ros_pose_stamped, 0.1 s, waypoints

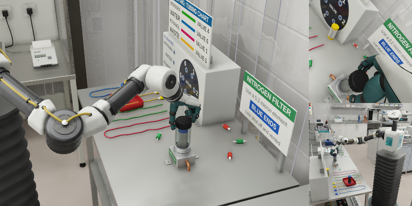R 478 -553 161, -1 -1 -100, 99 -15 -1, 65, tips 15 7 124, 24 87 125, 6 87 125, -10 40 66, -22 39 60. Base. Camera -372 -1217 865, 63 59 -51, 68 -73 0
pose: {position: {x: 0.4782, y: -0.5529, z: 0.1614}, orientation: {x: 0.757, y: 0.654, z: -0.006, w: 0.001}}
gripper: {position: 0.0650}
thumb: {thumb_x: 0.0149, thumb_y: 0.0066, thumb_z: 0.1244}
index: {index_x: 0.0239, index_y: 0.0866, index_z: 0.1253}
middle: {middle_x: 0.0062, middle_y: 0.0867, middle_z: 0.1255}
ring: {ring_x: -0.0099, ring_y: 0.0401, ring_z: 0.0661}
little: {little_x: -0.0215, little_y: 0.0391, little_z: 0.0597}
base: {forward: 0.0000, left: 0.0000, turn_left: 0.000}

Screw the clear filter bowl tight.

pose: {position: {x: 0.4796, y: -0.5549, z: 0.1629}, orientation: {x: 0.575, y: 0.818, z: -0.003, w: 0.001}}
gripper: {position: 0.0651}
thumb: {thumb_x: 0.0144, thumb_y: 0.0071, thumb_z: 0.1245}
middle: {middle_x: 0.0063, middle_y: 0.0865, middle_z: 0.1254}
ring: {ring_x: -0.0099, ring_y: 0.0402, ring_z: 0.0663}
little: {little_x: -0.0213, little_y: 0.0391, little_z: 0.0597}
base: {forward: 0.0001, left: 0.0006, turn_left: 0.000}
